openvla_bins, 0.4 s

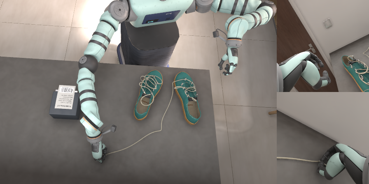R -150 284 973, 24 43 87, -20 90 -39, 0, tips 15 32 90, 16 44 92, 5 37 57. L 370 -88 964, -31 69 65, -23 -72 65, 7, tips 15 -26 90, 15 -54 92, 6 -37 62. Base. Camera 1014, 6 -39 -92

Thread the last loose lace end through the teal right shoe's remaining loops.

155 112 116 120 123 118 0 128 128 128 128 128 128 128 128 128 128 128 128 128 128 128 22 128 128 128 128 128 128 128 128 128 128 128 128
